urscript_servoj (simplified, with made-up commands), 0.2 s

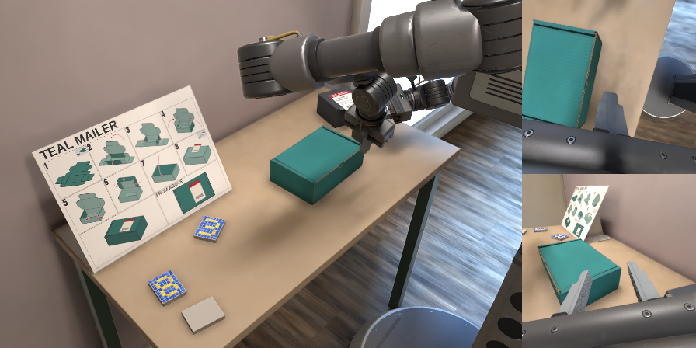R joints 31 45 -101 94 39 9 30, 457 -149 138, 64 75 -16, 76 -59 29, 54. L joints 69 18 -108 124 -60 -43 90, 344 44 164, 16 -32 -93, -98 3 -18, 0. Torso joints 924. Camera -104 973 875, 51 -60 -62, -76 -65 0
right: servoj([0.5483, 0.7921, -1.7555, 1.6462, 0.6726, 0.1498, 0.5168])
right: rq_move(130)
left: servoj([1.2062, 0.3162, -1.8860, 2.1644, -1.0433, -0.7501, 1.5749])
left: rq_move(255)
set_torso([0.924])

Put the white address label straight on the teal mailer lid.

right: servoj([0.4716, 0.7922, -1.6619, 1.6338, 0.6734, 0.1333, 0.8807])
left: servoj([1.2061, 0.3100, -1.8881, 2.1639, -1.0489, -0.7465, 1.5839])
